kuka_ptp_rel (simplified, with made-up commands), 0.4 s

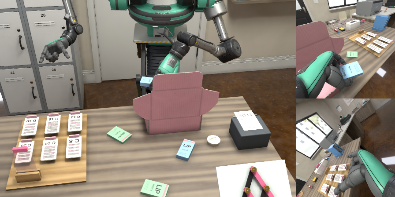R joints 21 125 -77 140 -45 -62 -122, 350 -469 195, 95 24 -21, 23 -97 -9, 72, tips 15 -12 123, 15 106 124, 6 44 75, -10 40 66, -21 39 60. L joints 38 23 -39 114 40 -75 53, 470 -35 163, -11 -52 -85, -98 19 1, 26, tips 15 -18 124, 15 -74 125, 6 -45 63, -10 -43 55, -22 -42 51. Torso joints 309. Base. Camera 1628 -25 937, -80 -2 -60, -3 100 0

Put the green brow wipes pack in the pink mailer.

R: PTP_REL {A1 0.23, A2 -4.30, A3 2.69, A4 -0.90, A5 3.82, A6 -1.98, A7 13.68}
R: GRIP(71.8)
L: PTP_REL {A1 -0.05, A2 0.06, A3 0.04, A4 0.09, A5 0.02, A6 0.00, A7 0.01}
L: GRIP(11.3)
